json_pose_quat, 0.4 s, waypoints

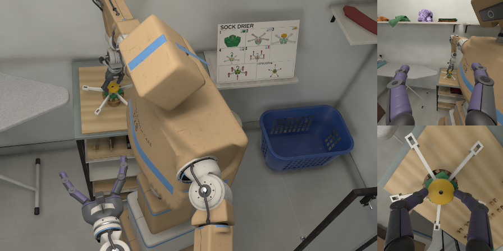R 34 -546 134, 7 -18 -98, -91 -42 1, 52, tips 0 -33 146, 0 36 146. L 275 126 672, -12 -99 -7, -99 12 6, 126, tips 0 75 146, 0 -74 147. Base. Camera 343 622 1567, -31 -48 -82, -90 42 9
{"right": {"position": [0.034, -0.546, 0.134], "rotation": [0.058, 0.839, -0.535, 0.080], "gripper": 0.052, "thumb": [0.000, -0.033, 0.146], "index": [0.000, 0.036, 0.146]}, "left": {"position": [0.275, 0.126, 0.672], "rotation": [0.523, 0.501, -0.533, 0.437], "gripper": 0.126, "thumb": [0.000, 0.075, 0.146], "index": [0.000, -0.074, 0.147]}, "base": [0.000, 0.000, 0.000]}

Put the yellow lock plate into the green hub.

{"right": {"position": [0.034, -0.546, 0.124], "gripper": 0.038, "thumb": [0.000, -0.023, 0.144], "index": [0.000, 0.022, 0.144]}, "left": {"position": [0.276, 0.127, 0.671], "rotation": [0.523, 0.501, -0.533, 0.438]}, "base": [0.000, 0.000, 0.001]}
